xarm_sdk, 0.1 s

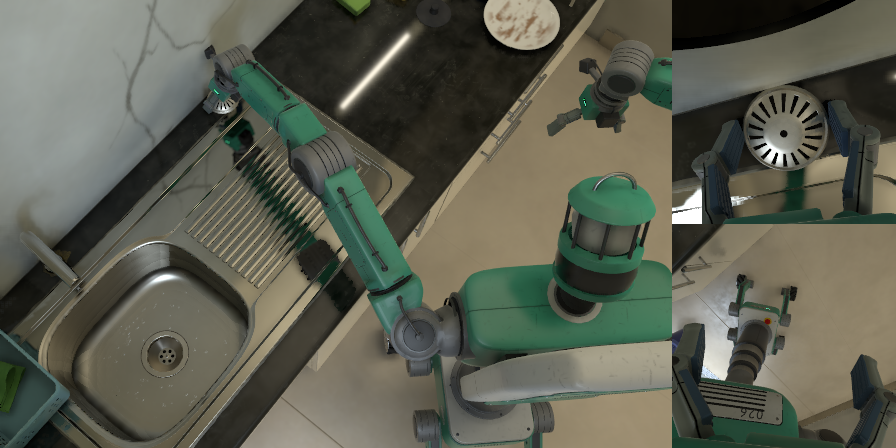R 391 -89 1119, 0 0 -100, 0 -100 0, 116. L 666 670 872, 25 24 -94, 70 -71 0, 75. Base. Camera -278 517 2353, 37 -6 -93, -8 -100 4
right.set_servo_cartesian([390.9, -89.1, 1119.1, 179.9, 0.1, 0.0])
right.set_gripper_position(850)
left.set_servo_cartesian([666.2, 670.0, 872.3, 180.0, -20.1, 44.6])
left.set_gripper_position(549)
base.move(0.0, 0.0, 0.0)

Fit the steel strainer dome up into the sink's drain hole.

right.set_servo_cartesian([391.1, -88.7, 1119.0, 180.0, 0.0, 0.0])
left.set_servo_cartesian([665.9, 670.7, 875.1, 180.1, -20.1, 44.5])
left.set_gripper_position(513)
